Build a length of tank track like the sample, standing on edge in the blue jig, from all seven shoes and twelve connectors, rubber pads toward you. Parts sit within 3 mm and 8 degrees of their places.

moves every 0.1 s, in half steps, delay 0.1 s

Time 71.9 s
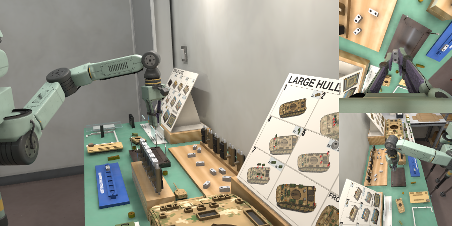C513 R482581562501600501421501439014e395537562

R420502426497522503500e431494505
R420504426497522503500e442526516
R420510426498524501500e446538517
R422516426498524501500
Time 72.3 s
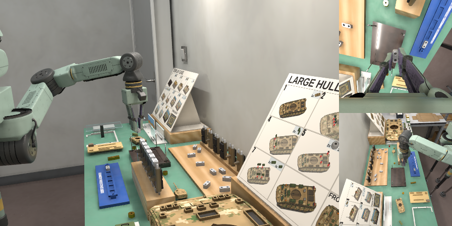C513 R465581545501600501411501454014e380537564

R424522428498524501500
R424532428498522501500
R434552437498518501500
R444570446498514501500
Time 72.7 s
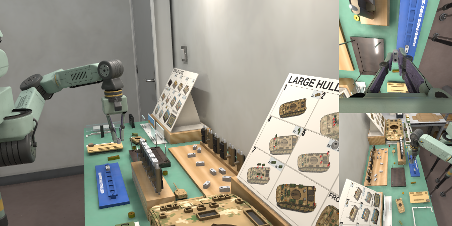C513 R449587530501600501405501470014e368542565

R461582461
R474584475498502501500
R487570486
R495546495
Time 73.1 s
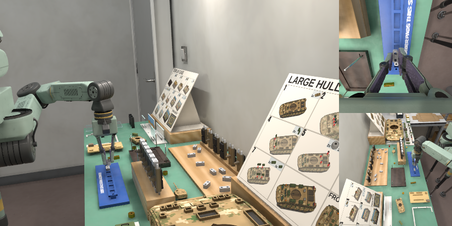C513 R441606522500600500403500474014e363552567

R499524498
hold
hold
hold
hold
